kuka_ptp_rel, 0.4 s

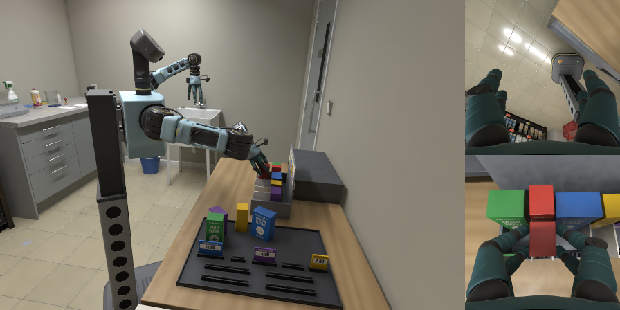R joints 78 36 -89 103 -137 95 13, 550 -180 965, 48 -36 -80, -58 -81 1, 35, tips 18 -26 130, 19 26 131, -19 26 131, -19 -26 131. L joints 145 73 -112 105 -66 115 -56, 381 360 1220, 0 0 -100, 0 -100 0, 112, tips 19 66 131, 19 -66 131, -19 -66 131, -19 66 131. Torso joints 733. Base. Camera -73 -1109 1431, 41 85 -34, 90 -42 4

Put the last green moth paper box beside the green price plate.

R: PTP_REL {A1 4.09, A2 0.48, A3 3.32, A4 1.72, A5 4.32, A6 4.33, A7 -2.34}
R: GRIP(37.1)
L: PTP_REL {A1 0.02, A2 0.06, A3 0.01, A4 0.07, A5 0.00, A6 0.01, A7 0.02}
